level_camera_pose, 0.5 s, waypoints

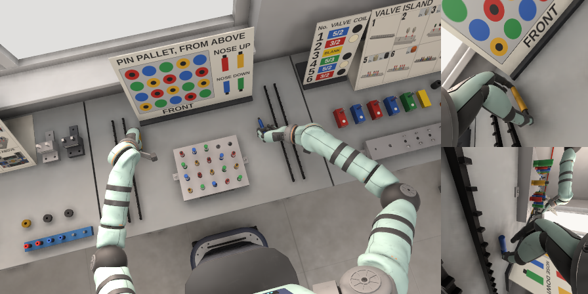R 157 1063 350, -24 72 65, -94 -1 -34, 14, tips 12 21 105, 12 58 106, 5 37 62. L -282 1072 302, 0 100 0, 18 0 -98, 45, tips 13 -1 105, 12 -79 106, 6 -38 54. Base. Camera 1088, 0 97 26, 100 0 0
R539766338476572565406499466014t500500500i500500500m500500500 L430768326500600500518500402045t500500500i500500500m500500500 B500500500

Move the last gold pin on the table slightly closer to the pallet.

R539769338477572565406500467002t500508500i501490500 L430770325500600500518500402047t500501500i501498499
